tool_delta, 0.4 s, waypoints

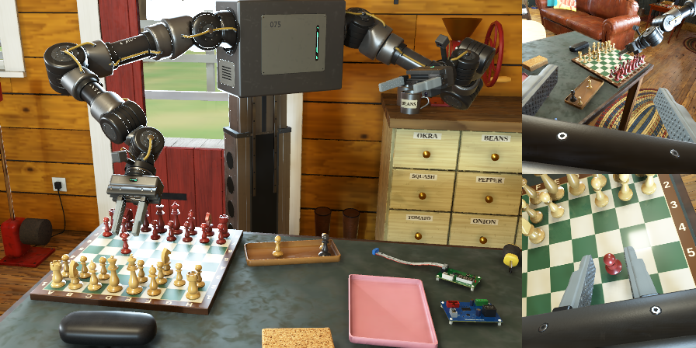R -289 470 1051, -11 68 -72, -99 0 15, 34. L 336 204 1289, -86 17 -48, -47 12 88, 110. Camera 534, 0 31 95, 100 0 0

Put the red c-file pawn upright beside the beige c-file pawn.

R497500515500500500500 L500500500500500500500
